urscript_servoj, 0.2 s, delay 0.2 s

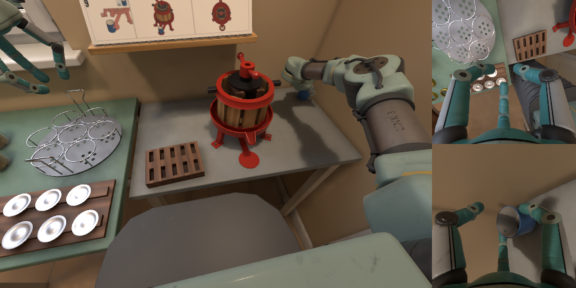R joints 93 35 -129 49 -143 68 81, 715 -568 72, 41 -71 -58, -28 50 -82, 67, tips 0 -47 147, 34 18 148, -34 17 148. L joints 130 46 -106 91 -97 116 -66, 485 257 329, 6 -15 -99, 31 -94 16, 37, tips 0 27 146, 22 -13 146, -23 -13 146. Torso joints 253. Base. Head -11 51. Camera 101 -15 522, 61 -12 -78, -19 -98 0
servoj([1.6240, 0.6037, -2.2430, 0.8482, -2.4994, 1.1833, 1.4181]) # right
rq_move(135) # right
set_thumb([0.000, -0.047, 0.147]) # right
set_index([0.034, 0.018, 0.148]) # right
set_middle([-0.034, 0.017, 0.148]) # right
servoj([2.2743, 0.8066, -1.8545, 1.5892, -1.6962, 2.0231, -1.1442]) # left
rq_move(189) # left
set_thumb([0.000, 0.027, 0.146]) # left
set_index([0.022, -0.013, 0.146]) # left
set_middle([-0.023, -0.013, 0.146]) # left
set_torso([0.253])
set_base([0.000, 0.000, 0.0000])
set_head([-0.1946, 0.8915])

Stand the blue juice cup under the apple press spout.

servoj([1.6809, 0.6332, -2.2842, 0.9586, -2.5300, 1.2254, 1.4510]) # right
rq_move(161) # right
set_thumb([0.000, -0.048, 0.147]) # right
set_index([0.027, 0.016, 0.147]) # right
set_middle([-0.027, 0.017, 0.147]) # right
servoj([2.2734, 0.8077, -1.8529, 1.5906, -1.6973, 2.0234, -1.1434]) # left
set_thumb([0.000, 0.028, 0.147]) # left
set_base([0.000, 0.000, -0.0003])
